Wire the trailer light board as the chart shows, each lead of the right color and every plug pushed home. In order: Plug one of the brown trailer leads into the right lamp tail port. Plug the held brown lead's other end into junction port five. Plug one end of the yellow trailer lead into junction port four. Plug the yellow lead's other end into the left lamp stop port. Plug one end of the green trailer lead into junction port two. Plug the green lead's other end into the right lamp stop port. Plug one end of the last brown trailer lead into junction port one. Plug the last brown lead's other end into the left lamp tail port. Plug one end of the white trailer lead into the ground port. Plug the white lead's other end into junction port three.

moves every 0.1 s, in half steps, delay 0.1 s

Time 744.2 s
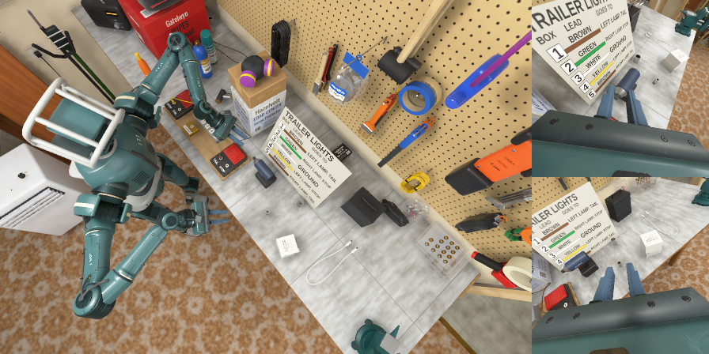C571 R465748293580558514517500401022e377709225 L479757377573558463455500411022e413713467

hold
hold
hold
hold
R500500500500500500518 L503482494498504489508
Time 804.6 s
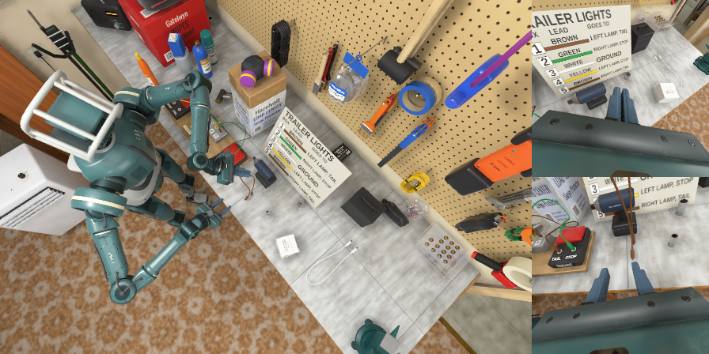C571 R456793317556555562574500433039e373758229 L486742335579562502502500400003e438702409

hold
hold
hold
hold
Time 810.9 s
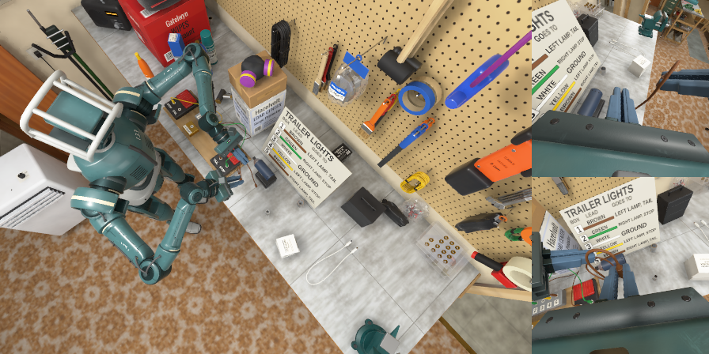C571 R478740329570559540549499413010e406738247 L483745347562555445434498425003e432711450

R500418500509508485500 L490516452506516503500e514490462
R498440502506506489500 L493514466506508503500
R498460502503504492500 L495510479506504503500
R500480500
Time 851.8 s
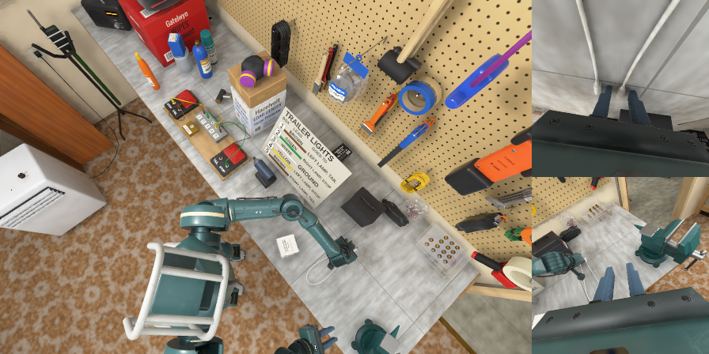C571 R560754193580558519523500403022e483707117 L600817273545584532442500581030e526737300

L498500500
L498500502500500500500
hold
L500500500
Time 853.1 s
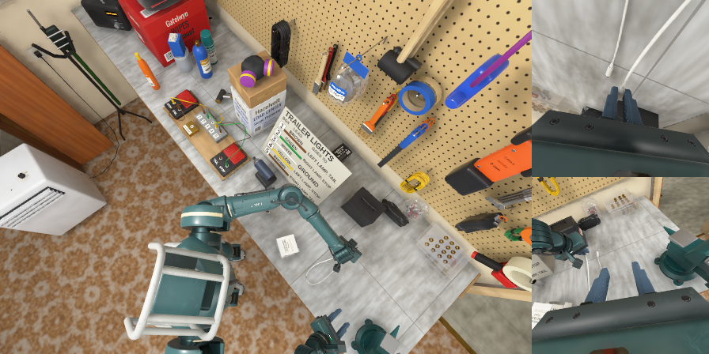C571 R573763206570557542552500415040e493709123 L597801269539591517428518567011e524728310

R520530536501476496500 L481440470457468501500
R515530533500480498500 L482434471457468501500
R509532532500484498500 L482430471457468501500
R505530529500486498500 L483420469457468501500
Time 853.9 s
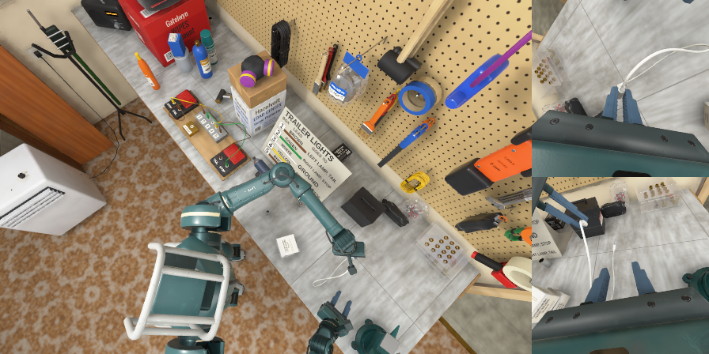C571 R578778220556556561574499433040e505714133 L589769257540588476409542504011e517718326

R492534525502496500500 L483390469459466501500
R492534527502496500500 L482386473459468501500
R491534529 L484386477459468503500
R495534532 L484386477457466503500
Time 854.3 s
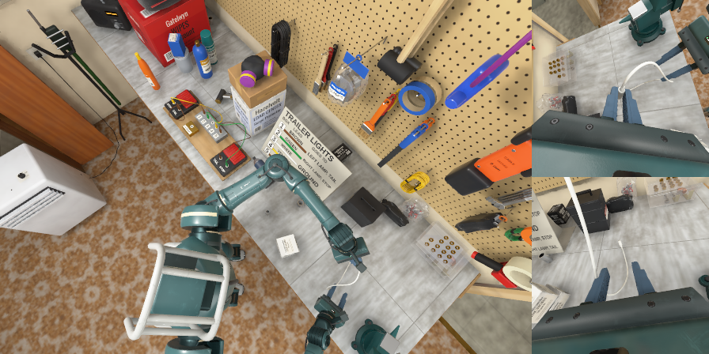C571 R576785226554556563577499436040e508724134 L585745250548579461413537468011e512711330

R497536530500502500500 L485388481457466503500
R503536531502506500500e514554516 L482390485459468503500e479464507
R507536534502506498500 L482394487459468503500e477462504
R507530530502506498500 L486414490465472502500e481470503
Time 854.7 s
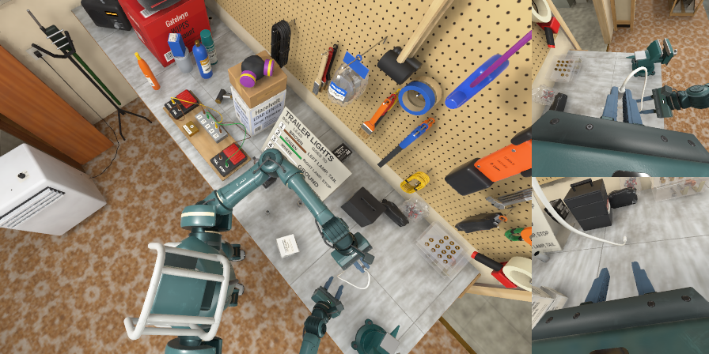C571 R576793233555555563576499435040e511736137 L581720246557566451424520438011e508704332

R508526524502508500500 L489432494471478503500e486478502
R510518516 L493450495477484502500
R506512511500504500500 L494466497484490501500
R503506507 L496484499
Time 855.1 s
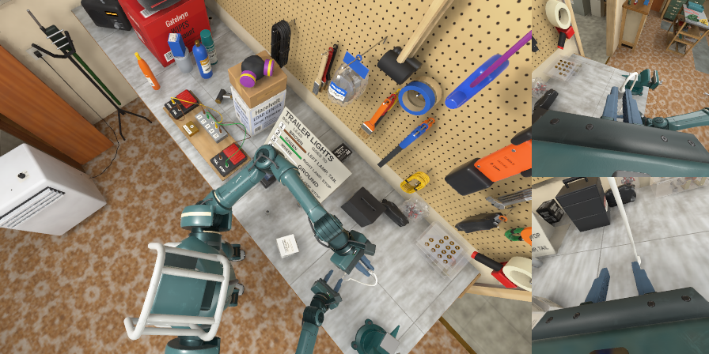C571 R577799239558554561573500432040e513744141 L578704245565556448436502423011e505699332

L498496500498498500500
L500500500
hold
hold
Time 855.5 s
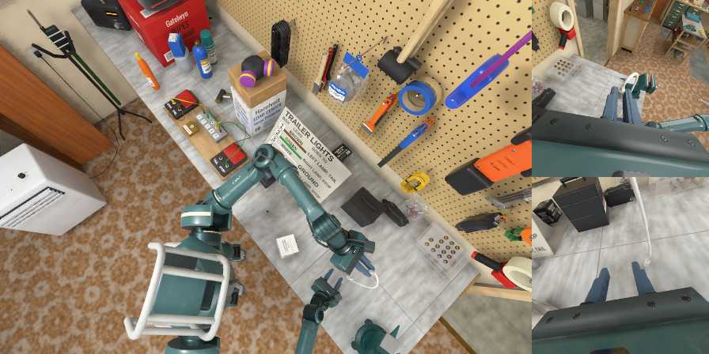C571 R578799240558554560572500431040e514746142 L578702244566554448438499421011e504699333

hold
hold
hold
hold
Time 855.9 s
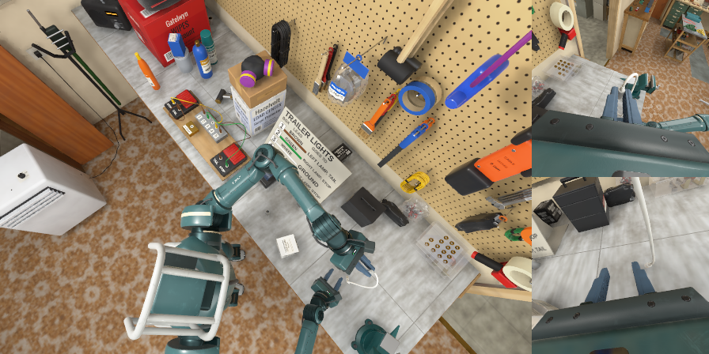C571 R578799240558554560572500431040e514746142 L578702244566555448438499421011e504699333

hold
hold
hold
hold
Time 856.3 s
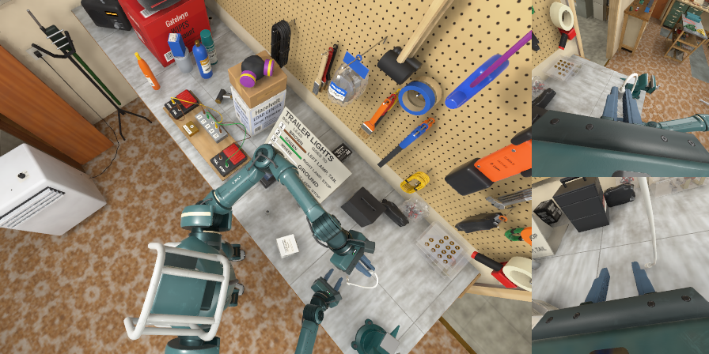C571 R578799240558554560572500431040e514746142 L578702244566555448438499421011e504699333

hold
R502500488500502500500 L500498500
R504502476 L500494500
R506504466500504500500 L500492500
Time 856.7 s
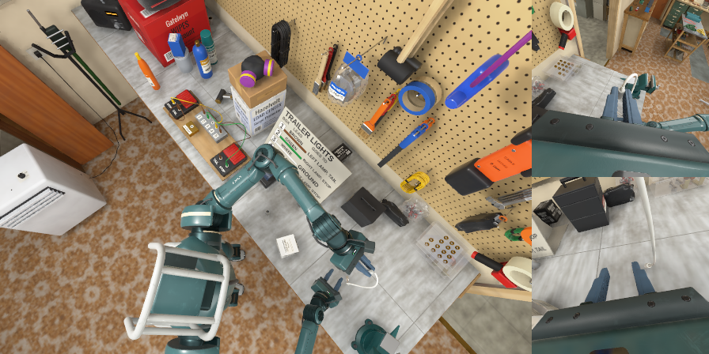C571 R578799239558554560572500431040e513746141 L578702244566555448438499421011e504699333

R507506459500506500500 L500492500
R507506457 L500494500
R507506457500504500500e485494477 L500494498
R506506461500506500500e487492480
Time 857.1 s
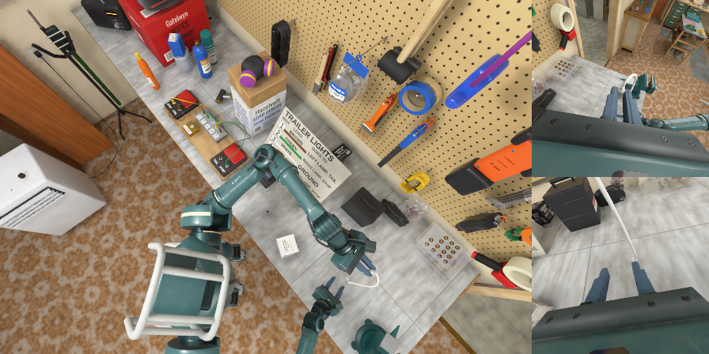C571 R579801230560554558570500428040e510746136 L578700245566555448438499421011e504698332

R505504468e488498484 L500496500
R504504478500502500500e492498489
R503502484e495498493
R501502492500502500500
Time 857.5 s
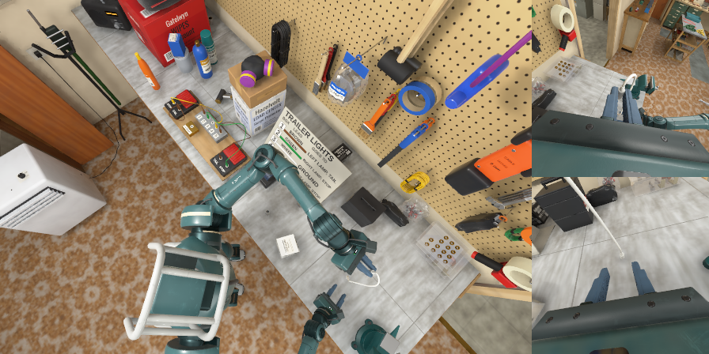C571 R580801223562554557567500426040e508745133 L578699244566555448438499421011e504697332

hold
R500500500
hold
R502502502
R513510510502496500500
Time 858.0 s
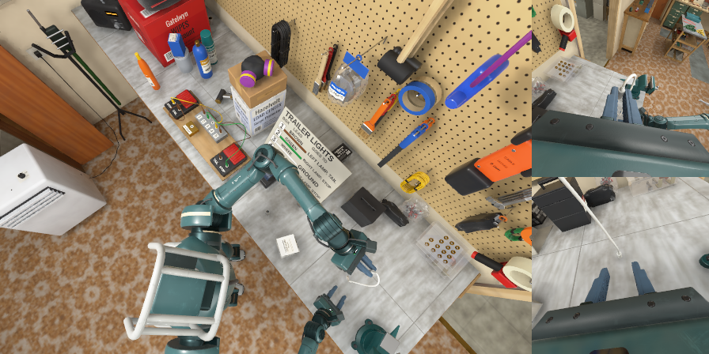C571 R580802222563554556567500426040e507746132 L578700244566555448438499421011e504698332

R525522522504492499500e511528522
R537534532507490493500e511552532
R542542539510490491500e515556545
R541536537510492491500e515548547
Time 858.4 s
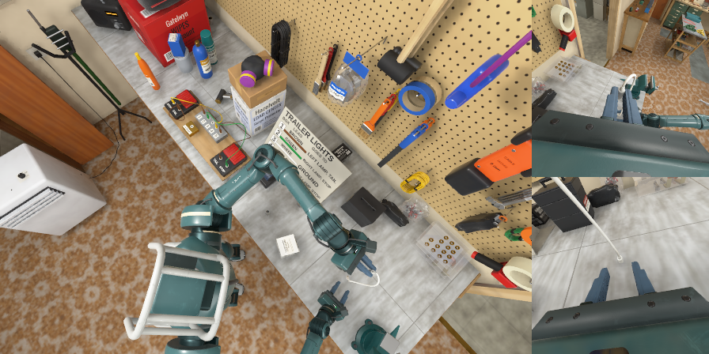C571 R585806227561551561571501429040e509751137 L578700244566555448438499421011e504698332

R533530532507496495500e513534543
R524522524505500497500e511520534
R515514517e510510526
R507508507e504506513
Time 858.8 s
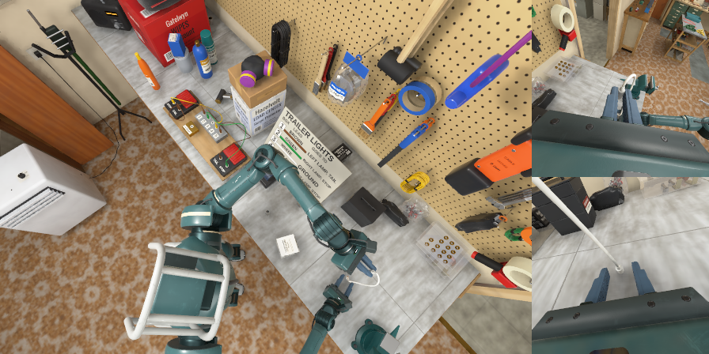C571 R593813234560545566573502432040e513758146 L578700244566555448438499421011e504698332

R504502503500500500500e499506504
Re498504500
hold
hold
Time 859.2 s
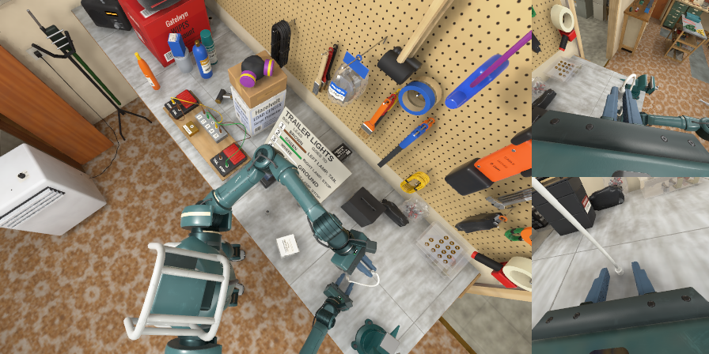C571 R594814235560545566573502432040e513759148 L578700244566555448438499421011e504698332

R500500498
hold
hold
R500500502500500500460
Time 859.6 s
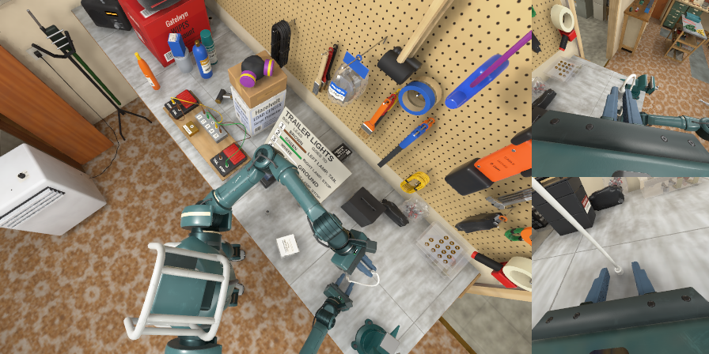C571 R594814235560545566573502432040e513759148 L578700244566555448438499421011e504698332

hold
hold
hold
hold
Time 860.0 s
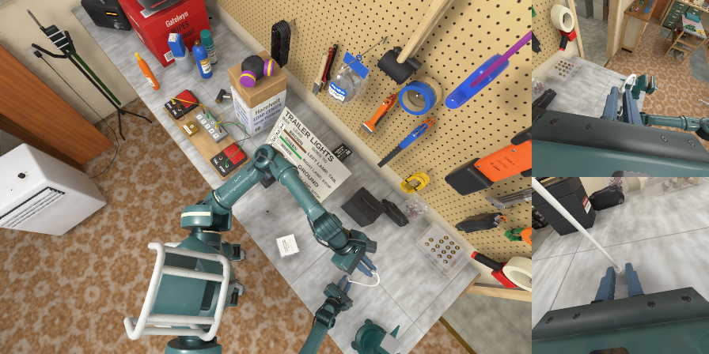C571 R594814235560545566573502432014e513760148 L578700244566555448438499421011e504698332

hold
hold
hold
R494474497500502502500 L497514508492504497500
R489444492499504504500e500460474 L493528517483510493500
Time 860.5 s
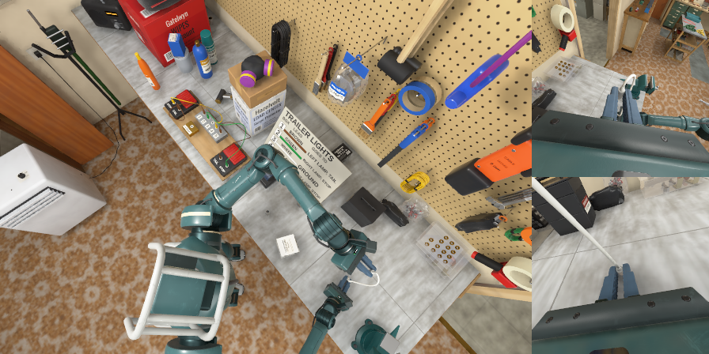C571 R594814235560545566573502432010e513760148 L578700244566555448438499421011e504698332

R478416484496510510500 L491542533479512492500
R467402476493516515500 L489548543479510492500
R465394468491524519500 L490550549481506495500
R465394464491528521500e491422470 L491550555487502496500
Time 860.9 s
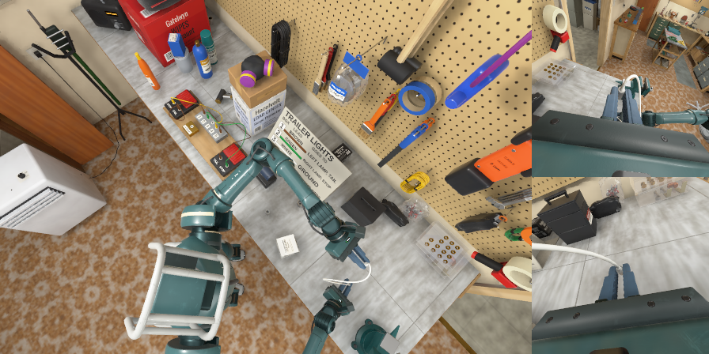C571 R589797232562550560567505426010e512749140 L576708251565543437433492426011e501709344

R467394466491532521500e497418481 L490548559496496497500
R469394467491534519500e495422491 L488548559502490500500
R463394468491534517500e494426497 L485548552505484505500
R458392469491534515500e495426505 L481546543509480508500
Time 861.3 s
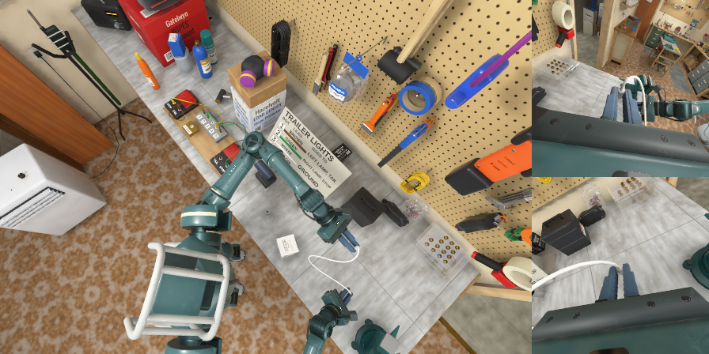C571 R583777225566562543550507414010e510733135 L575717262567538436434490426011e492718355

R452396472490534513500e494426511 L478546535515478509500
R449402475490532513500 L479546527517476509500
R453414480490526509500 L481540519517478509500
R458430485493520507500 L484532514515480509500
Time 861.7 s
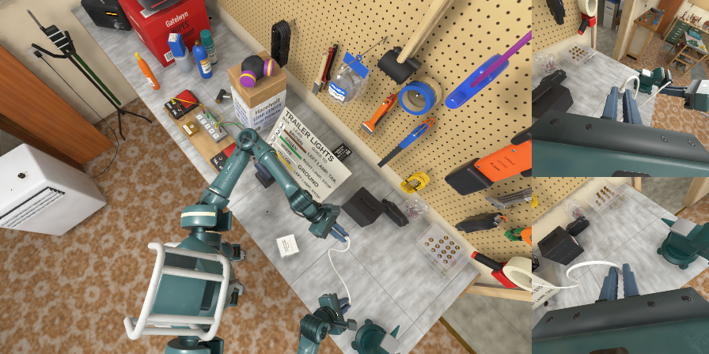C571 R574754218568570521525505403010e508717136 L570727271573546450447494416011e488719358

R469450489495516505500 L488524510511484508500
R479466492495512503500 L493518507507490505500
R490484496 L497510504504494503500
R498494500 L500502500502498500500
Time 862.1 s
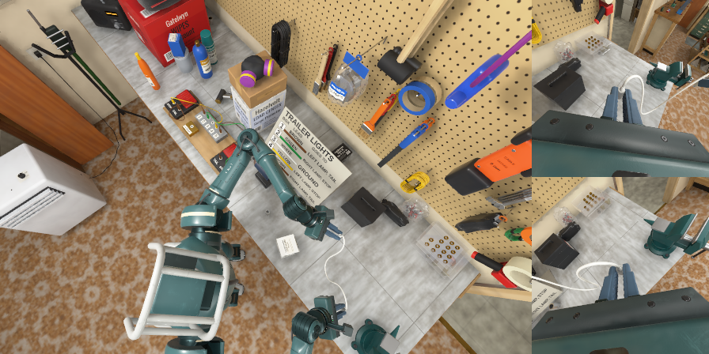C571 R565739214567574507510500400010e507709139 L567734274577554466459500409011e488718358

hold
R500500500 L500500500
hold
B499501502
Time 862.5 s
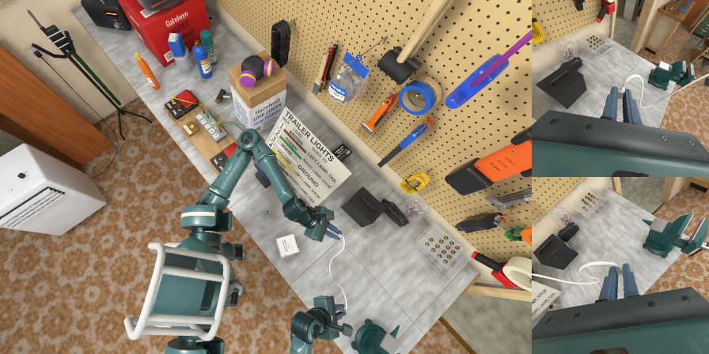C571 R565738214567574506509500400010e507709139 L567735274577555467460500408011e489717357

B498504507
B496508513
B494512518
B492515523
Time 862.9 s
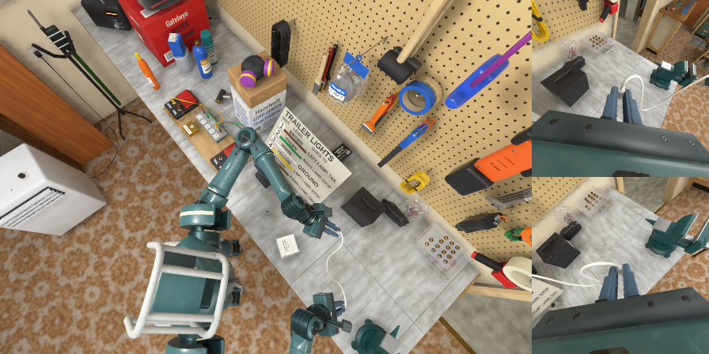C571 R565739218567574508511500401010e508709142 L566735278577555469462501407011e485717360

B490517529
B488520534
B487523538
B485526543
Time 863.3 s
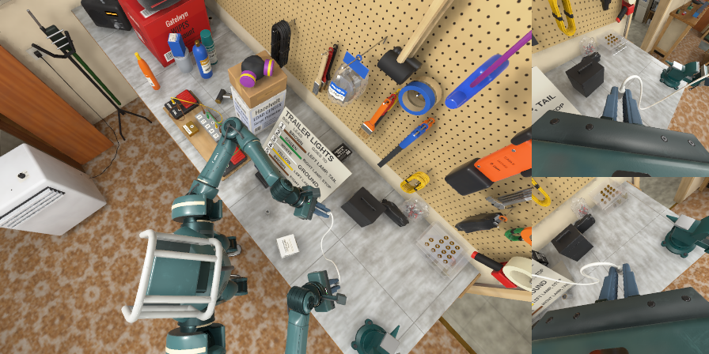C571 R562739237566574513520500402010e512709156 L557735297580555475470500405011e470717371

B484529547
B483531551
B481532553
B480533556
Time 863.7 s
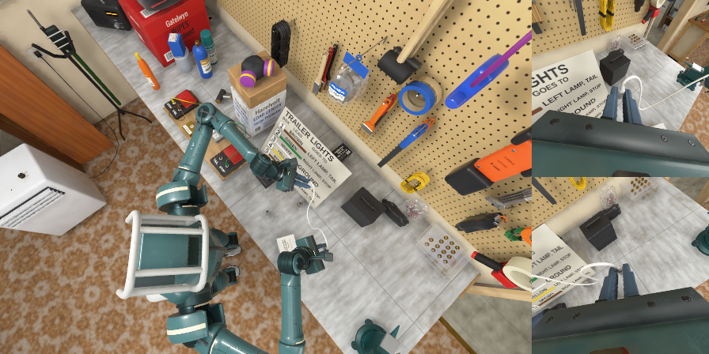C571 R553739268563574523533500406010e515709180 L540735326583555487484500401011e444717388

B479535558
B479536560
B478536562
B478537563
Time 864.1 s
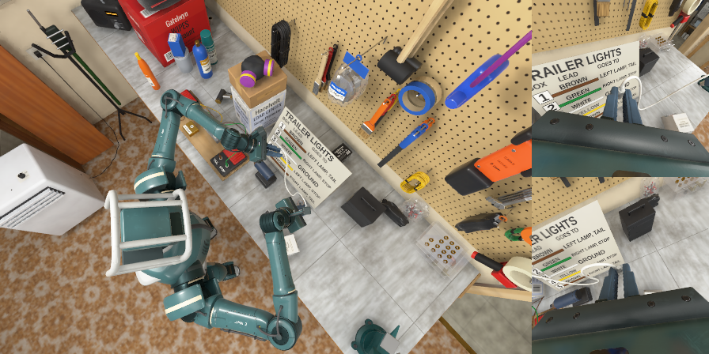C571 R537739303559574533550500413010e514709211 L514735359584555502502500400011e408717402

B478537562
B478537561
B478537562
B478536561
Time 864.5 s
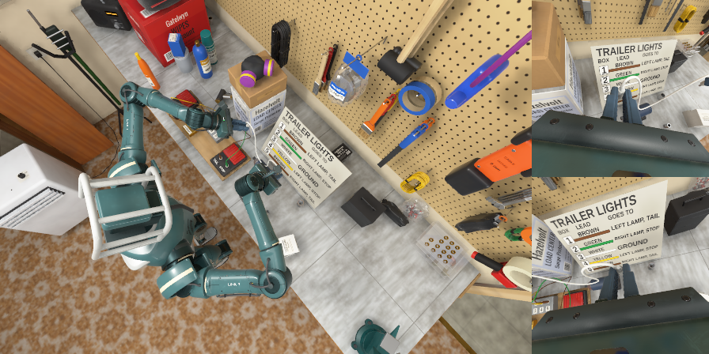C571 R512739338551574544565500424010e508709242 L479735388582555517521500402011e367717410

B479535558
B480533556
B482531553
B483530550
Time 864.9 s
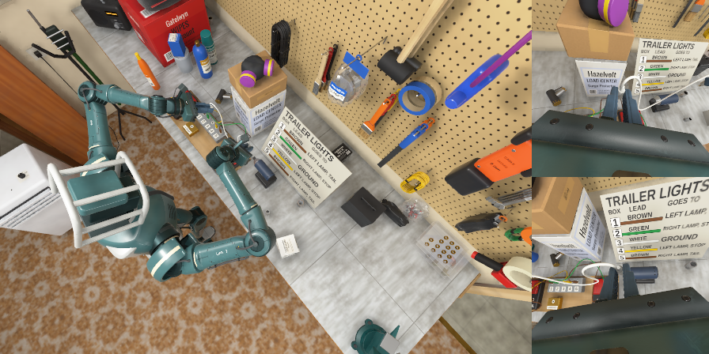C571 R483738365542574552578500437010e496709271 L441735408577555532538500407011e327717410

B484528546
B486525542
B487523538
B489520533
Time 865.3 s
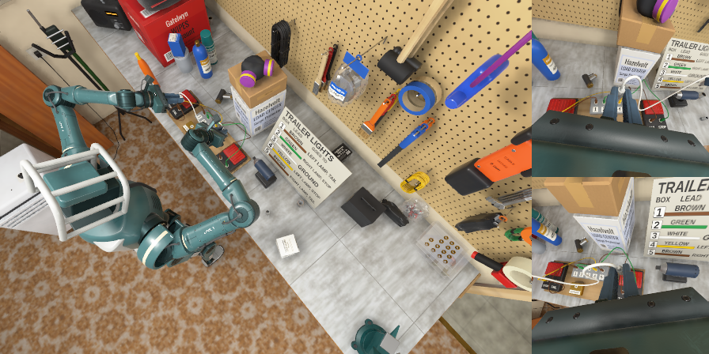C571 R460739381535574557585500448010e483709292 L413735419573555541549500413011e296717405

B491517528
B492514523
B494511517
B496507512
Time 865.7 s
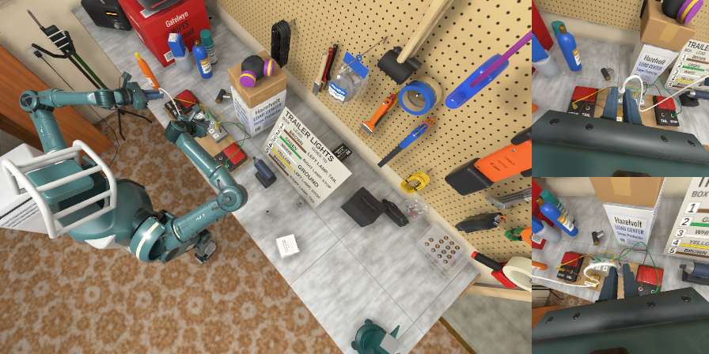C571 R439739392529574561590500457010e474709304 L389735425568555549558500419011e277717400

B498504506
hold
hold
hold
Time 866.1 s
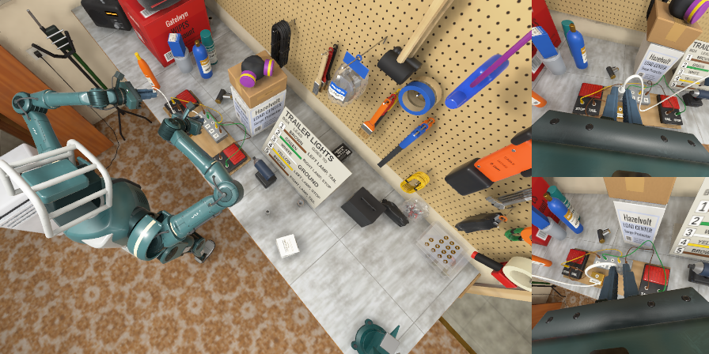C571 R435738394528574561591500459010e471709306 L383735426567555550560500420011e273717398

hold
hold
R493520515500502498500 L496496501
R484542534503502496500 L493492503500498500500
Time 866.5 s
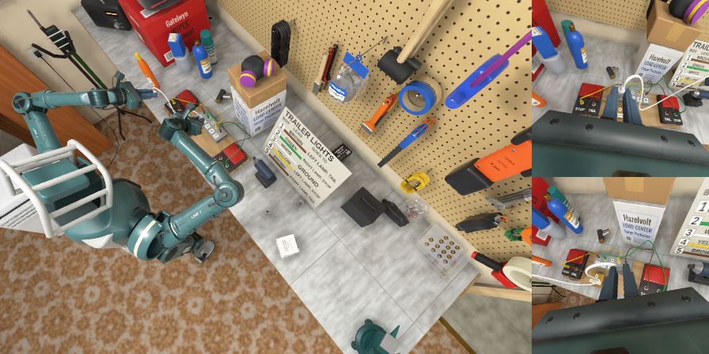C571 R435739394528574562591500459010e471709306 L384735426567555550560500420011e273717398

R477562555503504494500 L489490508500496500500
R473574566503508494500 L486488510500494500500
R472578572503512496500 L486486510500494500500
R476578575503516496500 L488484512500494500500
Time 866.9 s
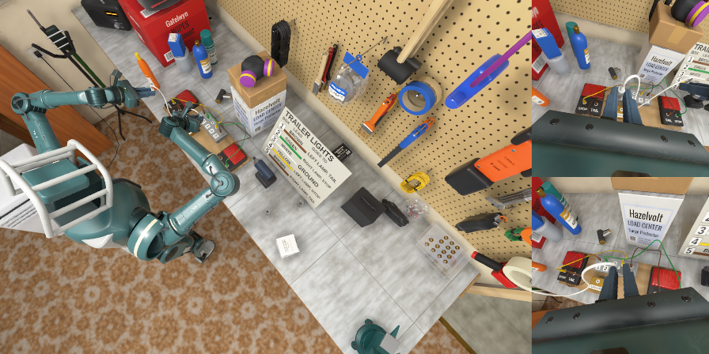C571 R430751405533572561590497456010e466713318 L381733427565555552562501422011e272717398

R478578575502522498500 L490484514500494500500
R476580573500528502500 L490486514500494500500
R473584566499534504500 L490486514500494500500
R472586558499536506500 L491486515500492500500
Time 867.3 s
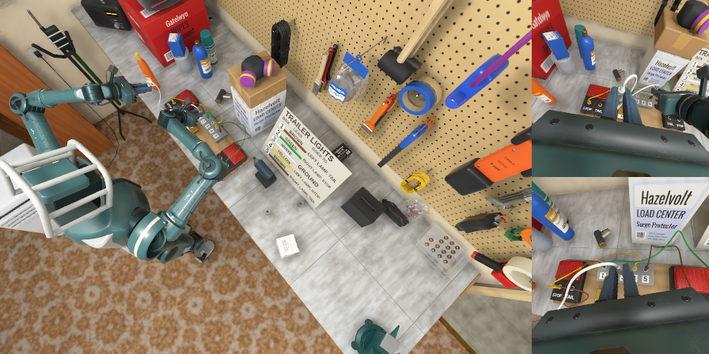C571 R425768421543571556581497442010e452722335 L379729430563555555566500425011e271716397

R474580544499530506500 L492488511500494500500
R483568530499522506500 L495492507500496500500
R493552519501514504500 L495492505500496500500
R498536512502508502500 L497494504
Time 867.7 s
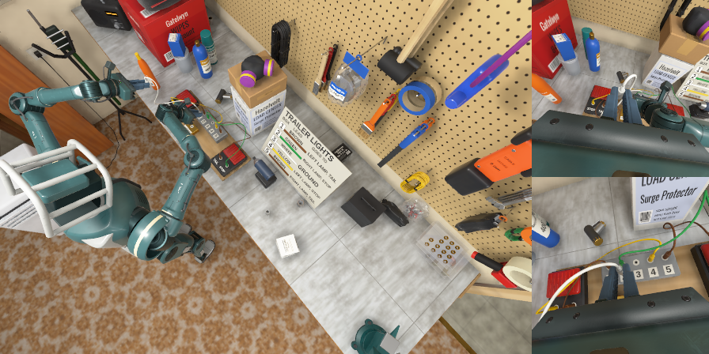C571 R420785431551573544566499425010e435734346 L377727432560555558569500428011e271716397

R501520504
L498500502
hold
L500500500
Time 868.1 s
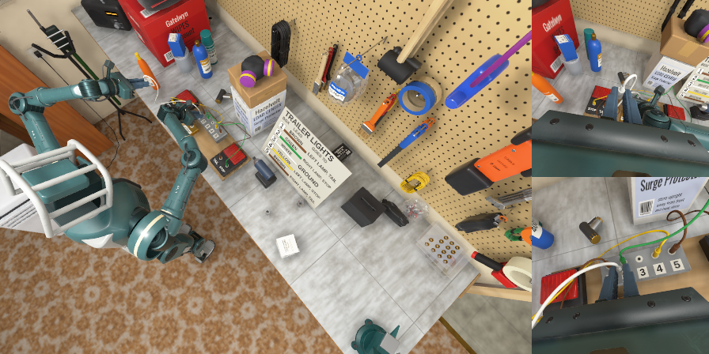C571 R420790433552573543564500423010e432737347 L377726433560555558570500428011e271715397

hold
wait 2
R502498500 L502500500
hold
hold
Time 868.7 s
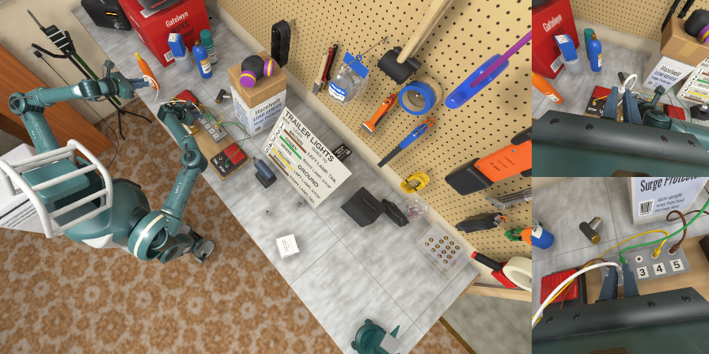C571 R420790433552573543564500423010e432737347 L377726433560555558570500428011e271715397

hold
R500500486496500499500
R503502472494500499500
R514508466494500499500
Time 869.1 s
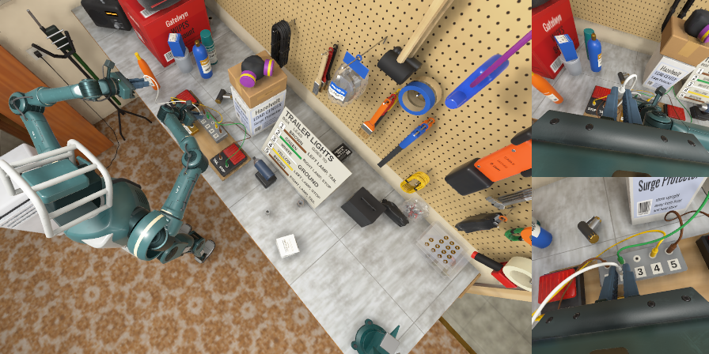C571 R420790431552574542564499423010e433736346 L377726433560555558570500428011e271715397

R526514468492502499500
R537520484496502499500e528496488
R542522501502500500500e524502488
R539516512504500501500
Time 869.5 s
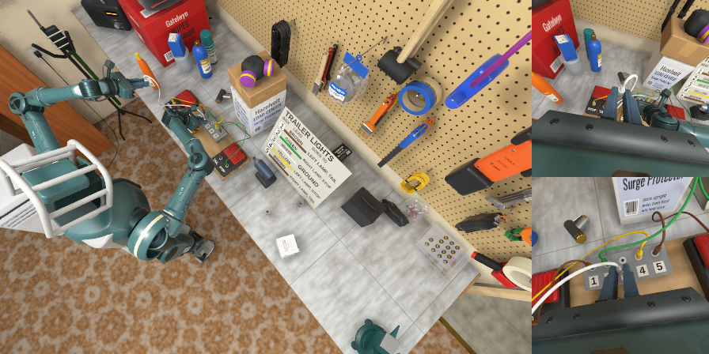C571 R427793426553575539563496423010e439736344 L377726433560555558570500428011e271715397

R530512517506500501500
R520510515506500501500
R512508512504500501500
R507504507
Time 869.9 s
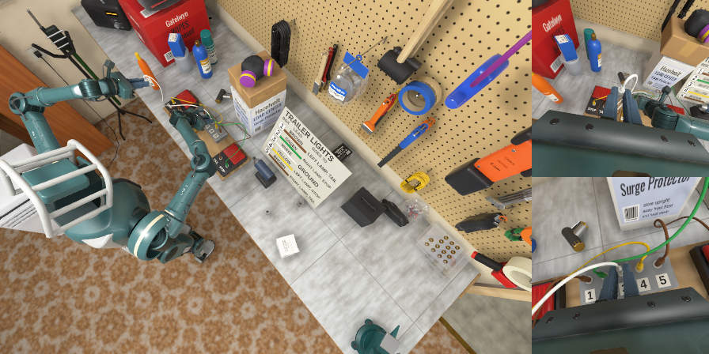C571 R432796429553574542563499423010e441738343 L377726433560555558570500428011e271715397

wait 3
R498500500
R496502499
R496506499
R498508500
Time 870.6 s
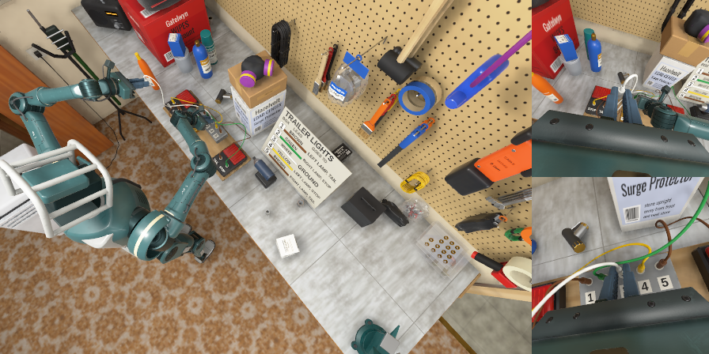C571 R433797429552574543563500423010e441738343 L377726433560555558570500428011e271715397

R500510500
R500512500
R500512500
R500514500
